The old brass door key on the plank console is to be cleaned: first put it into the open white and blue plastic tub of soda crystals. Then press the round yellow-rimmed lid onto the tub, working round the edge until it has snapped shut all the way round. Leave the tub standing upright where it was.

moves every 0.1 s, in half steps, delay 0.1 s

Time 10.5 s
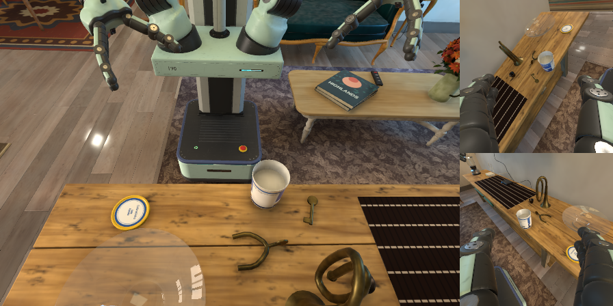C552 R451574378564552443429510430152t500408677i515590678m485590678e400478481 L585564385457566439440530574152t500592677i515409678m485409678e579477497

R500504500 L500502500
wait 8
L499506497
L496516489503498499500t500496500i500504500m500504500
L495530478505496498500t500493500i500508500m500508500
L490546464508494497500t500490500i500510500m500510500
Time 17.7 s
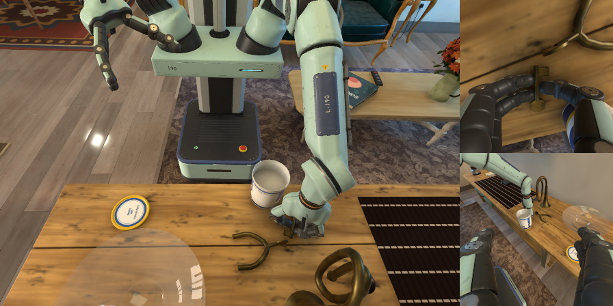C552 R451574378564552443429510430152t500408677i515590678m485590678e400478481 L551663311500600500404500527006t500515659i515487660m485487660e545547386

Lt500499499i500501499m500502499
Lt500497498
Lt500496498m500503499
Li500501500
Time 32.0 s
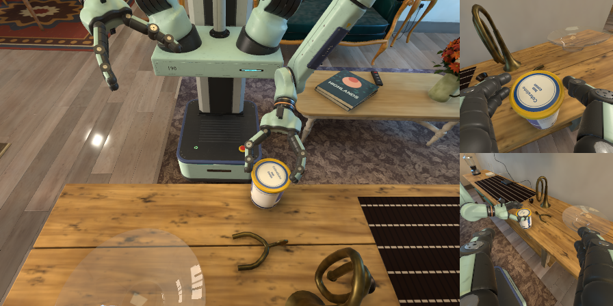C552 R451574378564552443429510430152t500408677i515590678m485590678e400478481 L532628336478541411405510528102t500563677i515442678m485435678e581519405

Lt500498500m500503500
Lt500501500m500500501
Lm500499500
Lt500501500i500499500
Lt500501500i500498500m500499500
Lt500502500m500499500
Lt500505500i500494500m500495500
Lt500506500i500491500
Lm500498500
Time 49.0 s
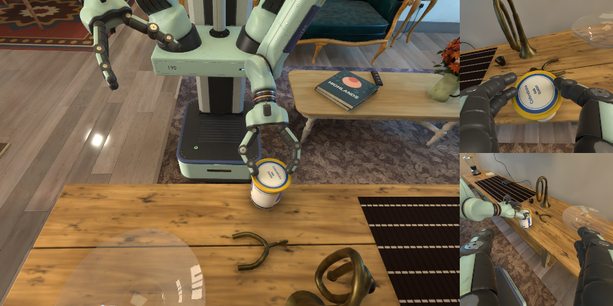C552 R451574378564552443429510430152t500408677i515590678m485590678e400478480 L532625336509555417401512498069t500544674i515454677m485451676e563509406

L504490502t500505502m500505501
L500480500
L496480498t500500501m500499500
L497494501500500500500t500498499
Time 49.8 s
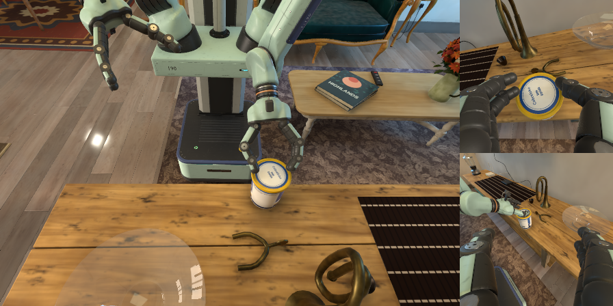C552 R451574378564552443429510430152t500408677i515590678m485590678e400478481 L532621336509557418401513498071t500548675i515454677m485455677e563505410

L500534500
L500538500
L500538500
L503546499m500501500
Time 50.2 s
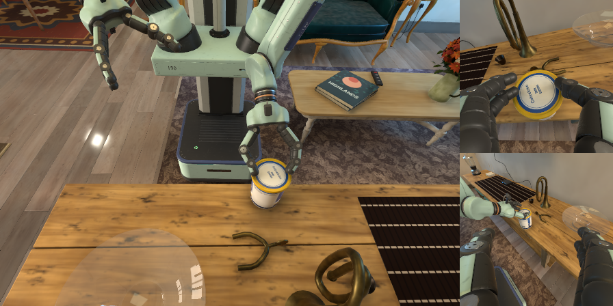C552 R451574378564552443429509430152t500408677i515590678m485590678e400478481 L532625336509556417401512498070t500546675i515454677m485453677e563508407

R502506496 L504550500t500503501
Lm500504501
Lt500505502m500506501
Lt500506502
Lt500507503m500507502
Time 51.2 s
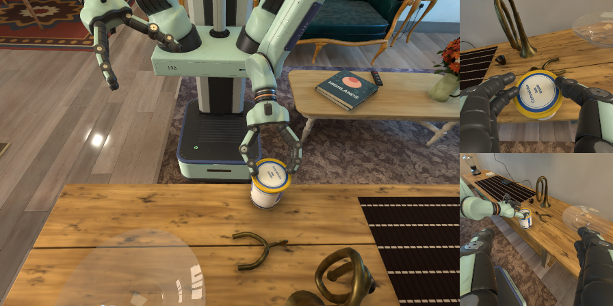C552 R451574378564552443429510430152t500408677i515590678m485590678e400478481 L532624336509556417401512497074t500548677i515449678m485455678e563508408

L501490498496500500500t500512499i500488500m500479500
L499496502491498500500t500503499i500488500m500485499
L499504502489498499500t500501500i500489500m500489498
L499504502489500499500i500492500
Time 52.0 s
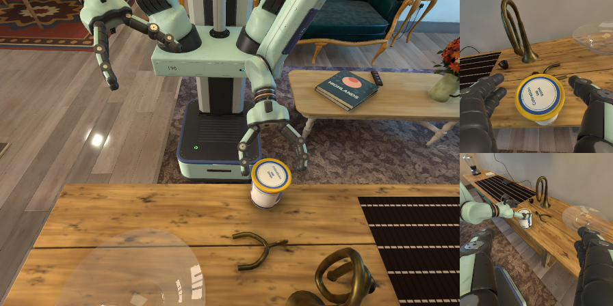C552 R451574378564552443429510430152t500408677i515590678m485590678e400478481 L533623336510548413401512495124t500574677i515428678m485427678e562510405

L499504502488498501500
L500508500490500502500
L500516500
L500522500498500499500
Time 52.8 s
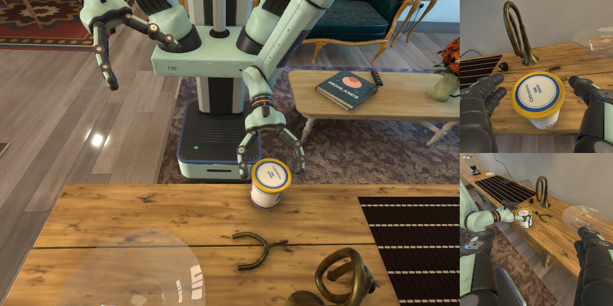C552 R451574378564552443429510430152t500408677i515590678m485590678e400478481 L532627336511540409401511493124t500574677i515428678m485427678e559519399

L500508500
hold
hold
Lt500498500m500501500
Lt500495500i500504500m500504500
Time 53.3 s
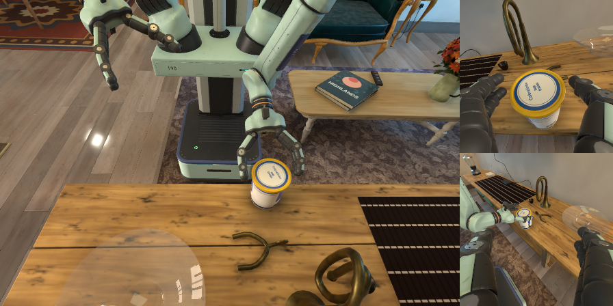C552 R451574378564552443429510430152t500408677i515590678m485590678e400478481 L532628336511540409401511493124t500574677i515428678m485427678e559520398

Lt500491500i500507500m500508500
Lt500490500i500510500m500510500
Lt500501500i500501500m500501500
Lt500499501i500502501m500502501
Lt500496501i500503501m500504501
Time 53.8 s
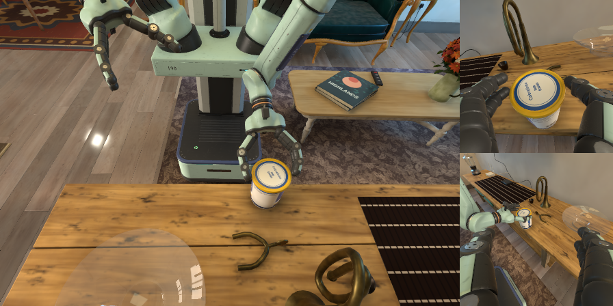C552 R451574378564552443429510430152t500408677i515590678m485590678e400478481 L532628336511540409401511493108t500566677i515436678m485435678e559520398

Lt500492500i500506500m500507500
Lt500493500i500505500
Lt500494500i500505500m500507500
Lt500493500i500504500m500508500
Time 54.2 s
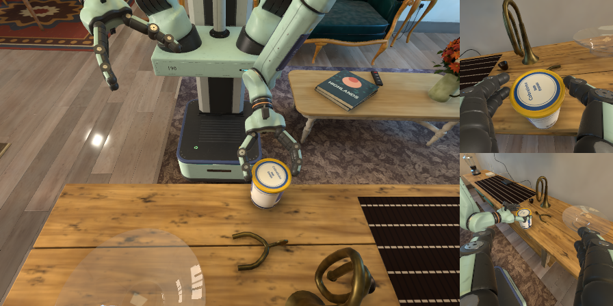C552 R451574378564552443429510430152t500408677i515590678m485590678e400478481 L532628336511540409401511493104t500564677i515439679m485436678e559520398

Lm500509500
L500498500t500492500i500503499m500510500
L502492501i500503500
L500488500t500493500i500501500m500509500
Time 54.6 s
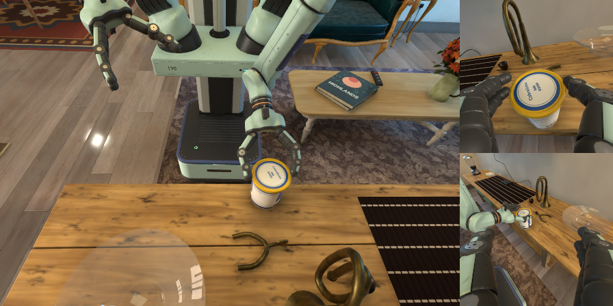C552 R451574378564552443429510430152t500408677i515590678m485590678e400478481 L532628336511540409401511493101t500563677i515444678m485436678e559520398

L500486500t500495500i500499500m500508500
L497490501t500497500i500497500m500507500
Lt500498500i500496500m500506500
L499498502m500505500
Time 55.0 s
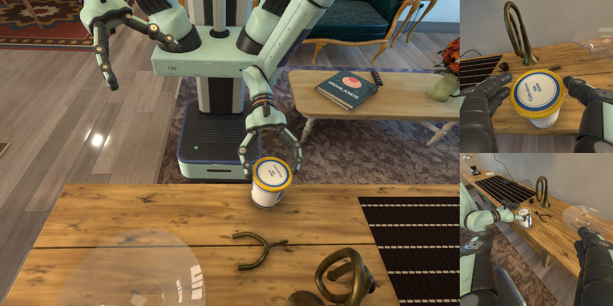C552 R451574378564552443429510430152t500408677i515590678m485590678e400478481 L532626336511540409401510493101t500564677i515444678m485436678e560518400

L500504500i500497500m500501501
Lt500501500
Lm500499500
L501502503t500504500i500495500m500496500
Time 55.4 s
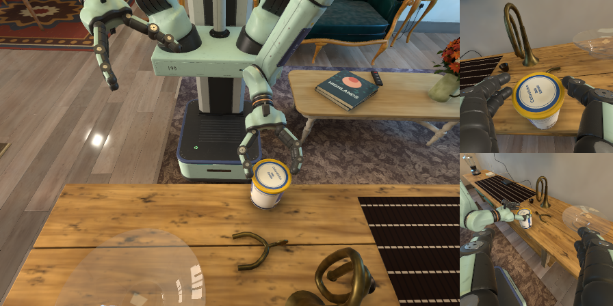C552 R451574378564552443429510430152t500408677i515590678m485590678e400478481 L532626336510540409401511493099t500561677i515441678m485440678e559517400

Lt500507500i500492500m500491500
L500500500t500510500i500490500m500489500
Li500492500
Lm500497500
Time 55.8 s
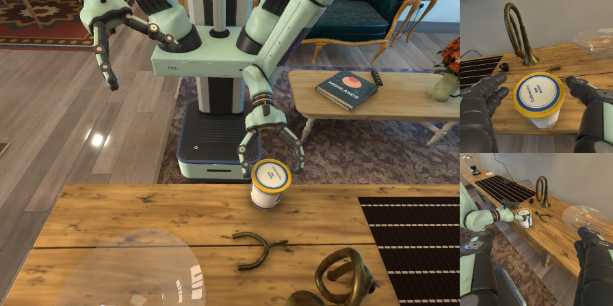C552 R451574378564552443429510430152t500408677i515590678m485590678e400478481 L532625336511540409401511493117t500570677i515431679m485430679e560517400

hold
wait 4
L500504500
hold
L500508500
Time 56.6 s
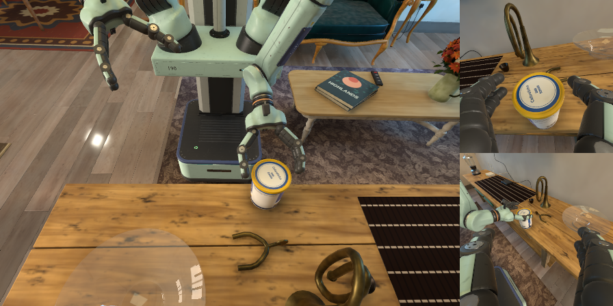C552 R451574378564552443429510430152t500408677i515590678m485590678e400478481 L532625336511540409401511493122t500573677i515429679m485428678e560517400

L501512498
L501516498
L499518497
L499518497
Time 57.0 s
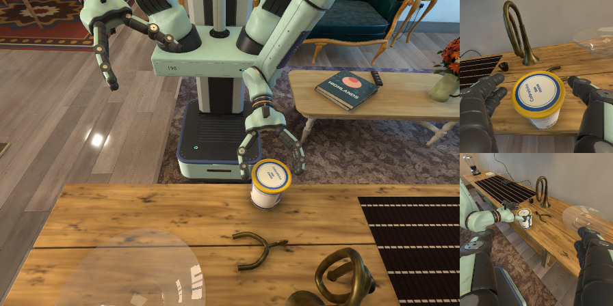C552 R451574378564552443429510430152t500408677i515590678m485590678e400478481 L532627336511540409401511493122t500573677i515429679m485428678e559519399

L501514498
hold
L500504500
hold
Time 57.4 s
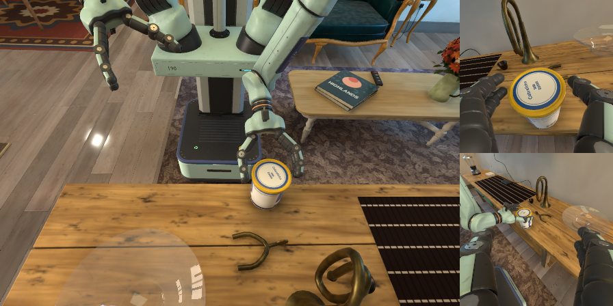C552 R451574378564552443429510430152t500408677i515590678m485590678e400478481 L532630336511540409401511493122t500573677i515429679m485428678e559521397

hold
Lt500497500
Lt500493500i500502500m500503500
Lt500490500i500506500m500507500
Lt500490500i500509500m500510500
Li500510500m500511500
Lt500507500i500510500m500499500
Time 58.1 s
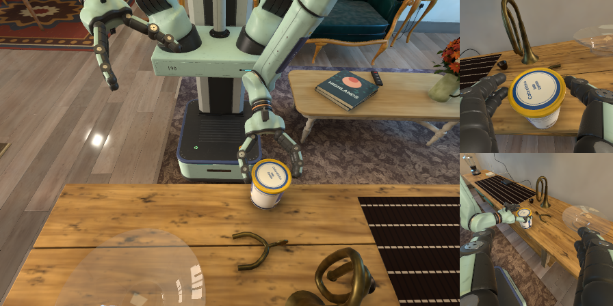C552 R451574378564552443429510430152t500408677i515590678m485590678e400478481 L532630336510540409401511493108t500564677i515434679m485434678e559521397

Lt500502500i500499500m500502500
Lt500494501i500502501m500507501
Lt500485500i500506500m500513500
hold
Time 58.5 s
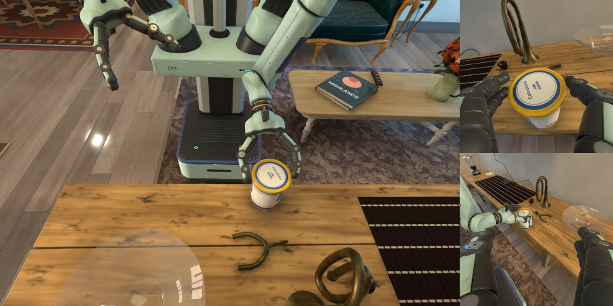C552 R451574378564552443429510430152t500408677i515590678m485590678e400478481 L532630336511540409401511493107t500567677i515439679m485435678e559521397

Lt500484499i500510499m500517499
Lt500484499i500508499m500519499
Li500507499m500521499
Li500504500m500522500
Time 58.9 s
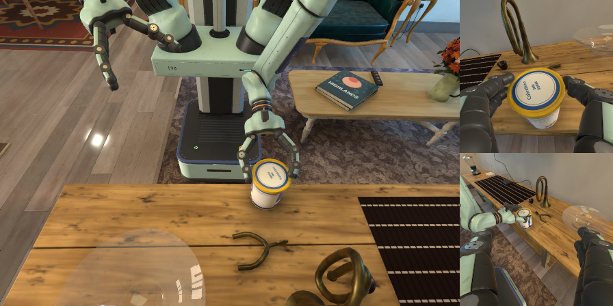C552 R451574378564552443429510430152t500408677i515590678m485590678e400478481 L532630335510540409401511493097t500561677i515449678m485435678e559521397

hold
Lt500488500i500499500m500519500
L502500501t500490500i500497500m500517500
L502494501t500492500i500496500m500515500
L500490500t500493500i500496500
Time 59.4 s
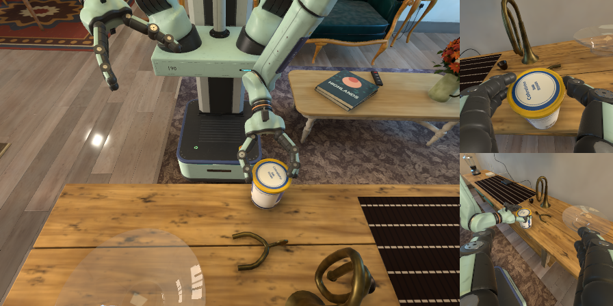C552 R451574378564552443429510430152t500408677i515590678m485590678e400478481 L532630336511540409401511493094t500561677i515453678m485435678e559521397

L497488501i500497500
L497490501t500492500m500516500
L500492500t500489500i500501500m500517500
L500492500t500488500
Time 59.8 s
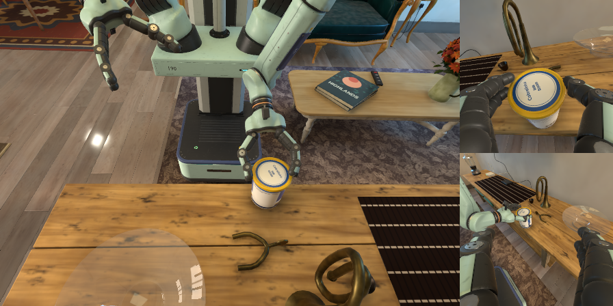C552 R451574378564552443429510430152t500408677i515590678m485590678e400478481 L532628336511540409401510493097t500562676i515449678m485436677e559519398

L499494502i500502500m500518500
hold
hold
L500506500m500517500
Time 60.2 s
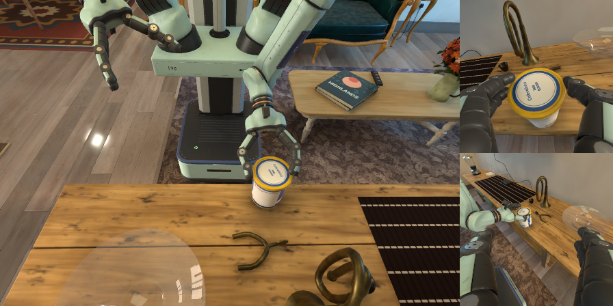C552 R451574378564552443429510430152t500408677i515590678m485590678e400478481 L532627336510540409401510493096t500562676i515450678m485436677e559518399

L500510500
L500512500t500489500i500499500m500516500
L499510502
L499508502
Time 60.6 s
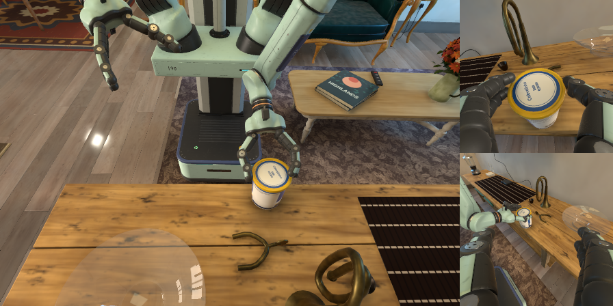C552 R451574378564552443429510430152t500408677i515590678m485590678e400478481 L532629335510540409401511493096t500562676i515450678m485435677e559520398

L499506502
hold
Lm500517500
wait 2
L500506500t500494500m500509501
Lt500501500m500500501
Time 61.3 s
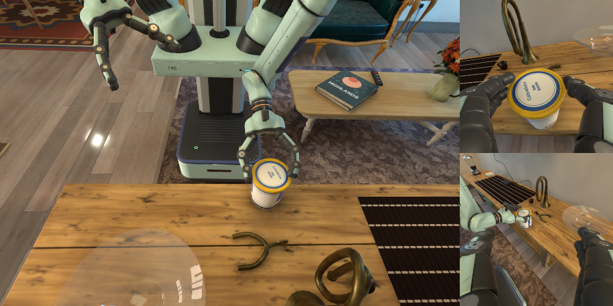C552 R451574378564552443429510430152t500408677i515590678m485590678e400478481 L532630336510540409401510493097t500562676i515450678m485435677e559521397

L502504501m500499500
Li500499500
Lt500501500i500498500
Lt500501500i500497500m500499500
Lt500505500i500494500m500496500
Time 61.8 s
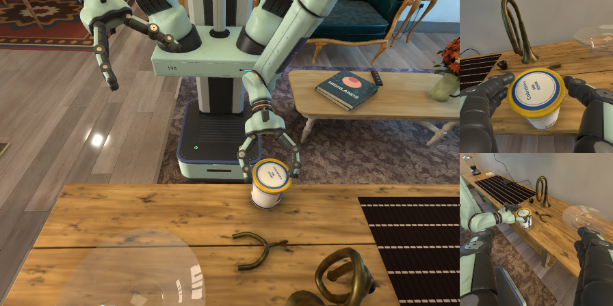C552 R451574378564552443429510430152t500408677i515590678m485590678e400478481 L532630336510540409401510493100t500564676i515449678m485433677e559521397

Lt500508500i500488500m500492500
Li500485500m500494500
Lt500503500i500488500m500498500
Lm500501500
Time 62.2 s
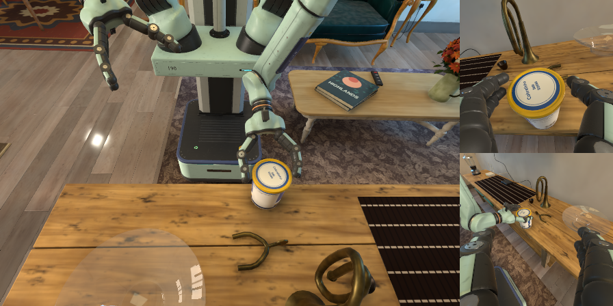C552 R451574378564552443429510430152t500408677i515590678m485590678e400478481 L532630336510540409401511493117t500571676i515436678m485426678e559521397

Lt500499500m500502500
Lm500503500
Lm500503501
Lm500503501
hold
L500496500
L500484500m500501500
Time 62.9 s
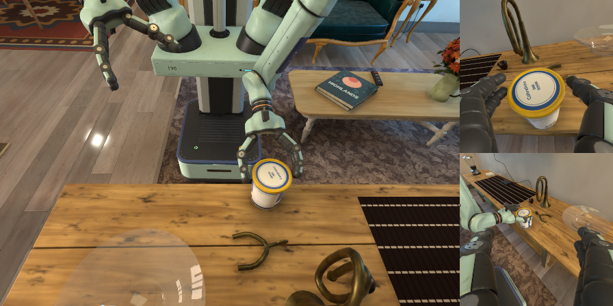C552 R451574378564552443429510430152t500408677i515590678m485590678e400478481 L532630336511540409401511493116t500570676i515432678m485431678e559521397

L499472502
L499464502
L500470500
L500486500
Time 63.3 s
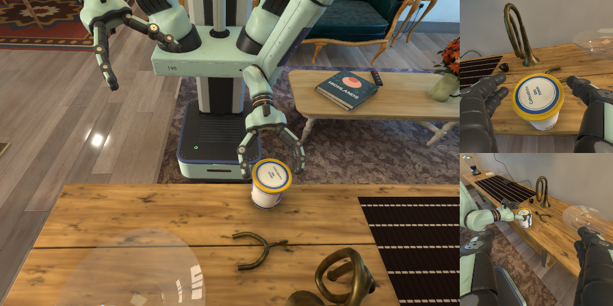C552 R451574378564552443430510430152t500408677i515590678m485590678e400478481 L532624336510540409401511493116t500570676i515432678m485431678e560516401

hold
hold
L501502498506494501500t500497500i500503500m500503500
L499500497515490500500t500493500i500507500m500506500
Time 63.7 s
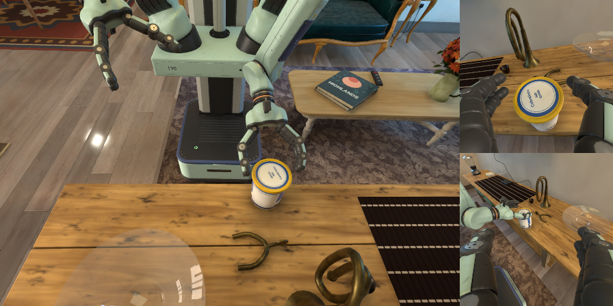C552 R451574378564552443429510430152t500408677i515590678m485590678e400478481 L532622336510540409401511493116t500570676i515432678m485431678e560514402

L499500497517488501500t500490500i500510500m500509500
L498500499517488501500t500490500i500511500m500511500
L501500498519486502500t500493500i500511500m500511500
L499500497518486504500t500495500i500511500m500511500
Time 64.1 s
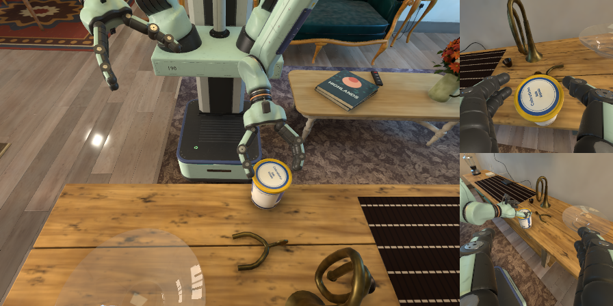C552 R451574378564552443429510430152t500408677i515590678m485590678e400478481 L532622335517550415402511486097t500560676i515441678m485440678e558509405

L498502499518488504500t500495500i500505500m500511499
L501502498518488504500t500494500i500505500m500505500
L501500498518488504500t500493500i500504499m500504499
L499500497518488504500
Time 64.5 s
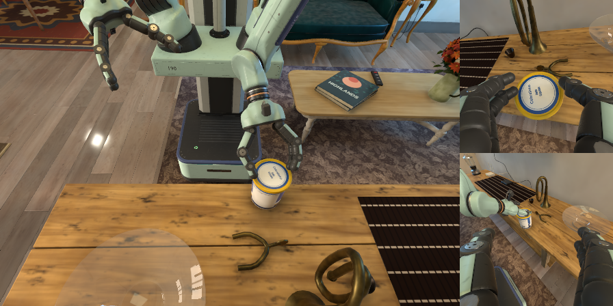C552 R451574378564552443429510430152t500408677i515590678m485590678e400478481 L533622335524561424403511478080t500554676i515450678m485452678e557505409

L501500498517488506500t500499500i500500501
L501502498517488506500t500496500i500503501m500504500
L501502498517488506500t500499500i500501499m500501500
L499504497514488507500t500498500i500502500m500502500
